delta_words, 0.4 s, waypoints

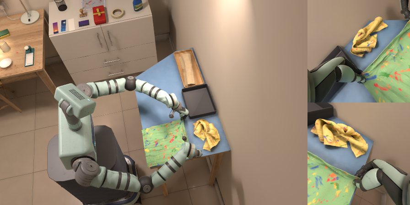R 90 1592 603, -35 92 17, 94 35 4, 2, tips 13 36 103, 18 49 104, 3 53 104. L 43 1586 842, -18 98 -10, -98 -19 -8, 0, tips 14 -35 106, 19 -45 106, 3 -38 106. Base. Camera 1616, -7 85 52, 100 9 0

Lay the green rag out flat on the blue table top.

R right 11 down 4 away 2 tipaway 0 close 2t501503499i500497498m500500500 L right 9 down 3 away 2 tipaway 1 cw 4 tipright 5t499485495i498511496m501504498 B500500500
